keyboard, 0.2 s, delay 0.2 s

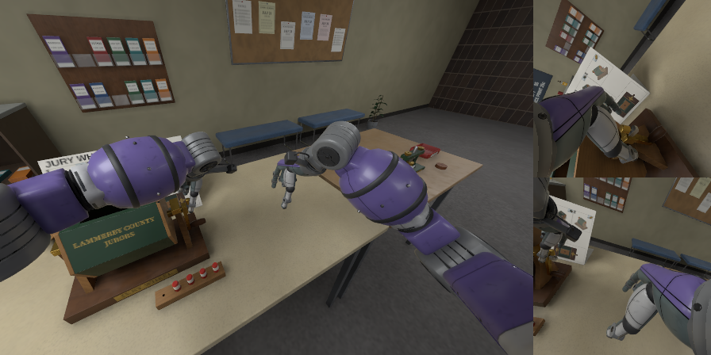R 35 327 389, -25 97 -7, -28 0 96, 48, tips 15 4 125, 15 91 125, 6 44 74, -10 41 66. L -238 371 413, -29 94 -18, 50 -1 -87, 48, tips 15 -4 125, 15 -90 126, 6 -43 74, -10 -40 65. Base. Head -15 35. Camera 1349, 0 57 82, 100 0 0

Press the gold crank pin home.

R> x1 L> a1 r9
